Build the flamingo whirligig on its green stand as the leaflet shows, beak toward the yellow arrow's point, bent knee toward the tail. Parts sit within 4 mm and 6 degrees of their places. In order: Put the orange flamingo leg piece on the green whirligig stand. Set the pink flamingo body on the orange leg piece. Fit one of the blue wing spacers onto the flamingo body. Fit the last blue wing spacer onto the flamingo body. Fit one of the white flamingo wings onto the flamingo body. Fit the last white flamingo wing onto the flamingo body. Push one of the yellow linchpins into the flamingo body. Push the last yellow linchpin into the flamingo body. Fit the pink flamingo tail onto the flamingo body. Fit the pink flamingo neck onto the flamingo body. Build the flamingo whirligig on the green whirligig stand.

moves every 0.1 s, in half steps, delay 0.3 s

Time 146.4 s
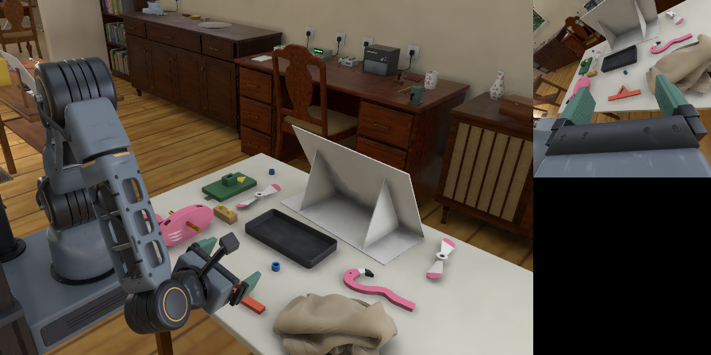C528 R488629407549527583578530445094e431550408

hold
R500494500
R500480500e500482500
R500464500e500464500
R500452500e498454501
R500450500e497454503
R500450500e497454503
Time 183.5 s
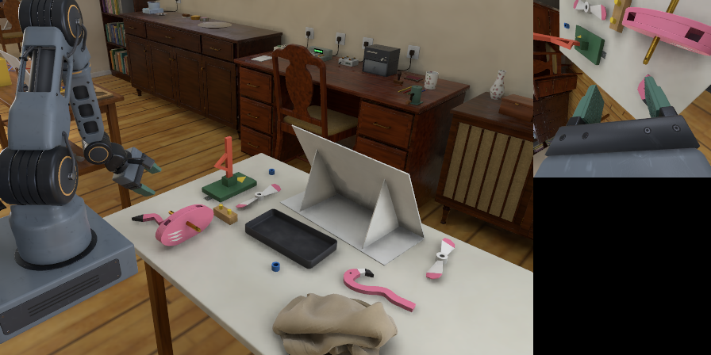C528 R423654527555574539491552415065e394537482

R524506483480468497500
R524506483480468497500
R524506483479468495500
R523506481480468497500
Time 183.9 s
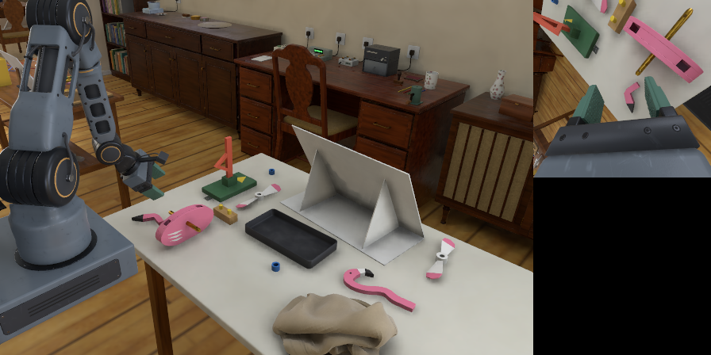C528 R428655524548579539512538408065e400535479

R523506481480468497500
R525506480482468496500
R525506480482468496500
R527506480480468497500
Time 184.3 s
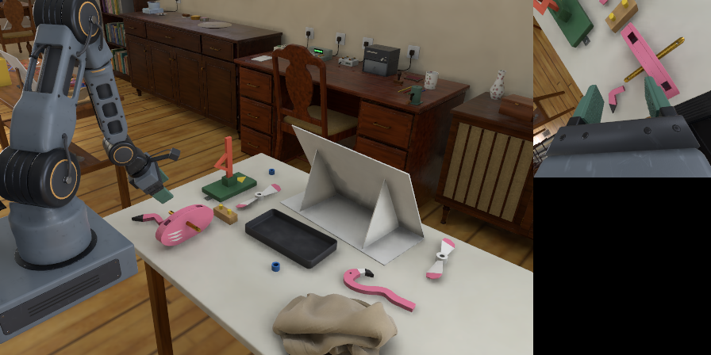C528 R432657520541583537535524409065e405534477

R527506480480468499500
R525506480482468498500
R521506482484472497500
R518506485489478498500
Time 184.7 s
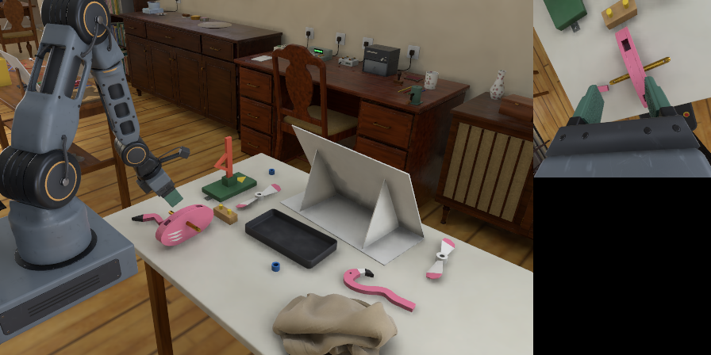C528 R438658516535587534556510418065e410534475

R513504489491484499500
R508502493496492499500
hold
R500500500500500500500
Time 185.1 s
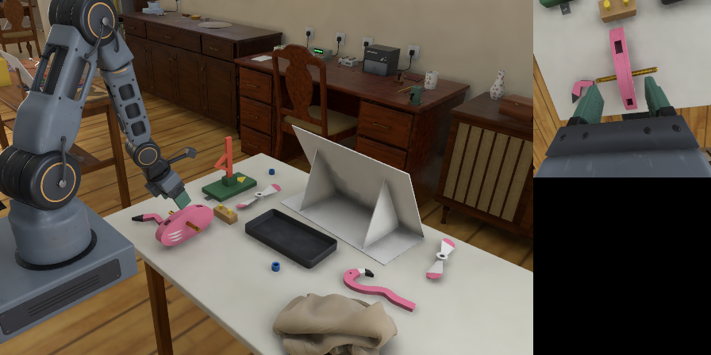C528 R442659512530590531571501430065e414534473

hold
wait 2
R504512505
R509524512
R513538519
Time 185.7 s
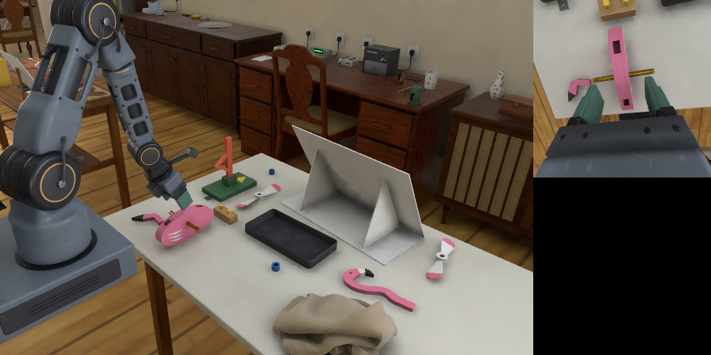C528 R443659512529591531573500431065e415534472

R516546522
R512548517
R507544508
R501528504
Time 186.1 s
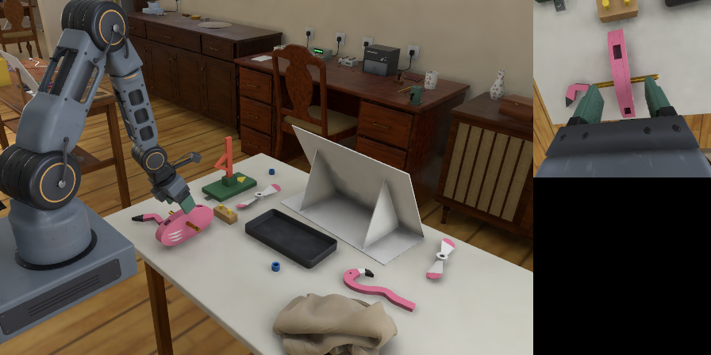C528 R445665515529591531573500431065e417538477

R501514502
R500504500
hold
hold
